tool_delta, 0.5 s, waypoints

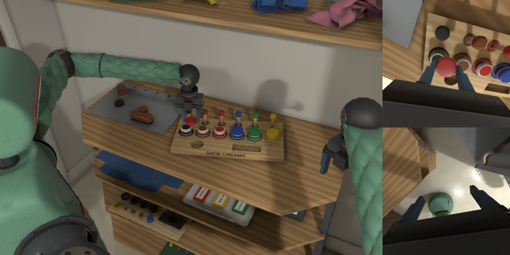R 356 693 647, 0 100 0, 55 0 -84, 110. L -47 881 1205, 0 100 0, 98 1 -18, 48. Camera 1773, -3 61 79, 100 5 0

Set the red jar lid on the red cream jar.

R500501500500500500500 L498613510499500499494
